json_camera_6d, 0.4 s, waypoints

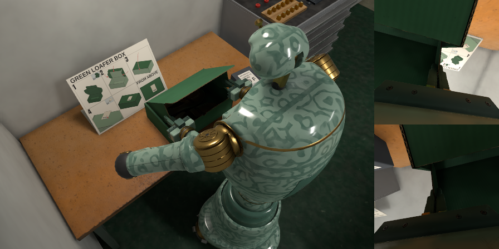R 178 -205 1364, -60 -52 61, -79 51 -34, 2. L -83 -29 1251, -62 -50 60, -77 55 -34, 2. Base. Camera 1189, -1 -56 -83
{"right": {"position": [0.178, -0.205, 1.364], "rotation": [0.135, 0.682, 0.719, -0.787, 0.515, -0.340], "gripper": 0.002}, "left": {"position": [-0.083, -0.029, 1.251], "rotation": [0.161, 0.671, 0.724, -0.766, 0.547, -0.337], "gripper": 0.002}, "base": [0.000, 0.000, 0.000]}

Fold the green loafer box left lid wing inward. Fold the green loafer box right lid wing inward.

{"right": {"position": [0.176, -0.202, 1.365], "rotation": [0.161, 0.680, 0.716, -0.777, 0.535, -0.333], "gripper": 0.030}, "left": {"position": [-0.082, -0.027, 1.254], "rotation": [0.148, 0.695, 0.704, -0.769, 0.528, -0.360], "gripper": 0.000}, "base": [0.000, 0.000, 0.000]}
